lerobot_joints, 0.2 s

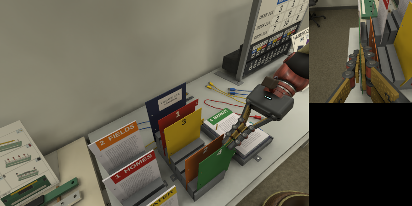R joints -25 -3 54 103 102 50 30, 423 411 228, 7 85 -52, 100 -8 0, 0. Torso joints 261. Base. Camera 304 688 630, 67 -36 -65, -58 -80 -15
{"j1.pos": -24.8, "j2.pos": -3.4, "j3.pos": 54.0, "j4.pos": 103.0, "j5.pos": 101.6, "j6.pos": 49.6, "j7.pos": 30.2, "grip.pos": 0, "t1.pos": 261.5, "forward.pos": 0.0, "left.pos": 0.0, "turn_left.pos": 0.0}

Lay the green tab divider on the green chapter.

{"j1.pos": -21.0, "j2.pos": -7.3, "j3.pos": 50.4, "j4.pos": 107.5, "j5.pos": 95.0, "j6.pos": 51.1, "j7.pos": 34.9, "grip.pos": 0, "t1.pos": 261.5, "forward.pos": 0.0, "left.pos": -0.1, "turn_left.pos": 0.0}
